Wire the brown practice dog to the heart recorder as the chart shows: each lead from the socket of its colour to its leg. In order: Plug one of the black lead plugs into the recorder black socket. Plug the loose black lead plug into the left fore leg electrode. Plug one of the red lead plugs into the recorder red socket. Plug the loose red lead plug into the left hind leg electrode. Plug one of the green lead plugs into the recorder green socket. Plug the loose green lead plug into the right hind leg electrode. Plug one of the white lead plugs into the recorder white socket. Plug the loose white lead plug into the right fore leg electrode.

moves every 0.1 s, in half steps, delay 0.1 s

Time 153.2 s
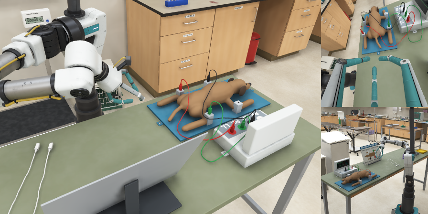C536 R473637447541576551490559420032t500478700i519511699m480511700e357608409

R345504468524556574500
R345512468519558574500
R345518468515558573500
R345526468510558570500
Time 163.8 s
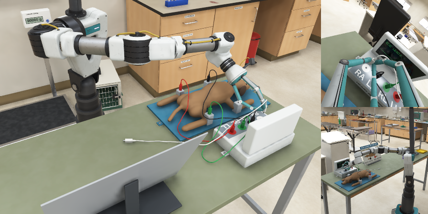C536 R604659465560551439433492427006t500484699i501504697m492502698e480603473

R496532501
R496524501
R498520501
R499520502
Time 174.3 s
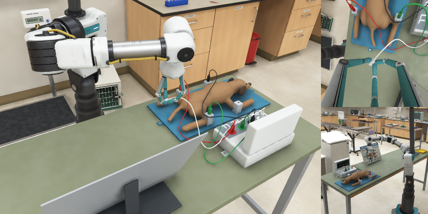C536 R514643457502597525528524407006t500484698i503504696m495504698e426582416

R641448563524482431500t500528489i475478484m525479485
R642458565521484429500
R646470566519486430500t500527489i476478484
R648480565517488430500i477478484e534568501
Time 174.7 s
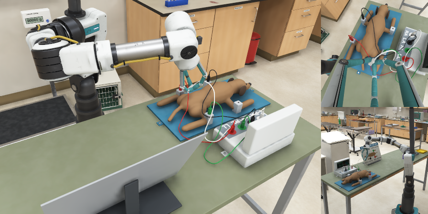C536 R538635468533586539546521414005t500484698i502504696m494503698e430589416

R649492569513488432500e542574507
R651502569510490433500
R651518569509494437500
R649532569506496442500
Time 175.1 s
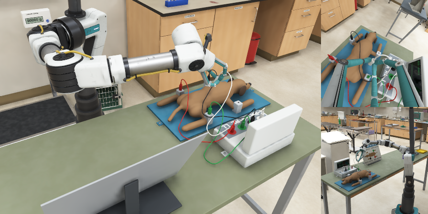C536 R564634479558566547557509418005t500484698i502503696m494503698e438600419

R638556566505498453500
R621576559504498463500i478478485m525480486
R590590545502500477500i475483485m531483482
R556592529
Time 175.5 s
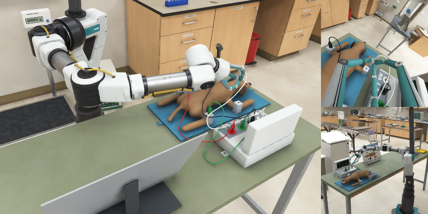C536 R585643489570551550559499419005t500484698i502504696m494503698e449616426

R527566515
Rt500520494i483487491m522487489
R502514506t500518494i485488492m521487490
hold
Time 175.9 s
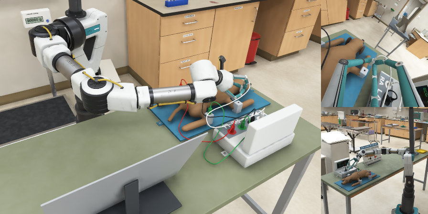C536 R589651490572549550558497419006t500484698i502505696m494504698e451622429

Ri484487491
hold
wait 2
R499514502498498499500
R498530501495496497500
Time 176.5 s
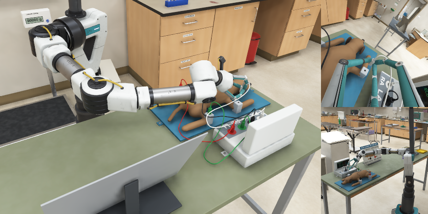C536 R589651490572549550558497419006t500484698i502504696m494504698e451622429

R498544501493496498500
R498546501493496498500e497526505
R498540501
R499532502
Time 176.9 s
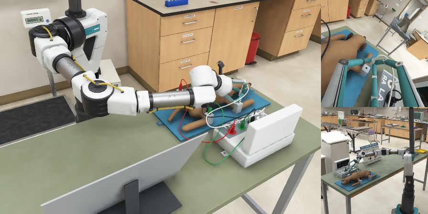C536 R589658490571550550560494420006t500484698i502504696m494504698e451626429

R499526502498500499500
R501520502
R499520502
R499520502
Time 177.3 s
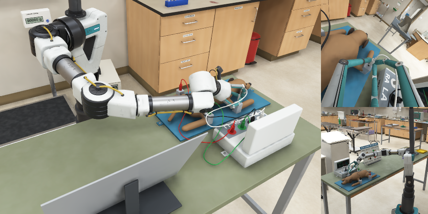C536 R589663490571550549560492421006t500484698i502504696m494504698e451628430

R499516502
R501514502t500522492i480485489m524485487
Rt500525491i476484486m527483485
Rt500527490i472482484m530481483
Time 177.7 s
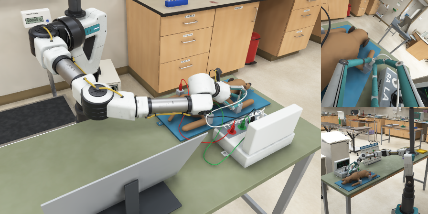C536 R589664490572549549560492421005t500484698i503504697m495504698e451629430

Rt500527489m530481482
Ri473482484
Rt500532487i468479480m535479478
R500510500t500535485i464476476m539476474
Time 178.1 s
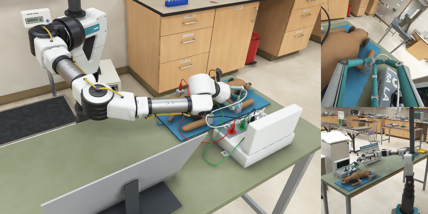C536 R589664490572549549560492420005t500485698i503505696m496504698e451630430

Rt500536484i463476475m540475473
R499514498
R500520500i463475475
R502524499
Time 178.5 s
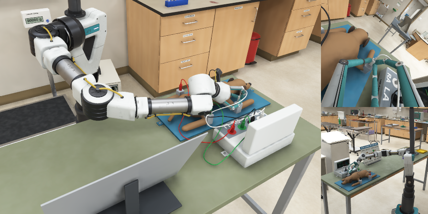C536 R589664490572549549560492421005t500485697i502505696m496504698e451630430

R502526499
R502526499
hold
hold
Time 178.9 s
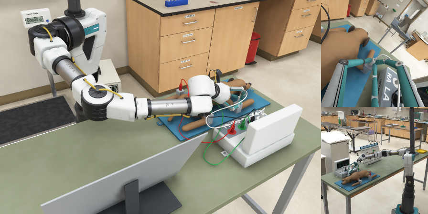C536 R589666490572549550560492421004t500485697i502505696m496504698e451631431

hold
R499526498t500527489i471481483m531481481
R499534498t500509497i490493495m511493495
R501536498t500499500i500500501m499500500
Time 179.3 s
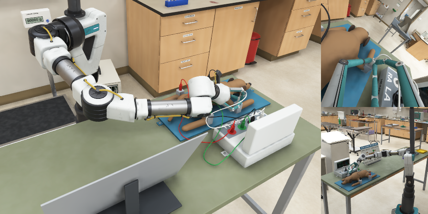C536 R589666490572549550560492420005t500485697i504505697m497504697e451632431

R499528496t500499500i500501500m498500501
R490500493t500499500i499501499m496501501
R477474486t500502499i496500498
R464442475t500498499i498501498m490503502
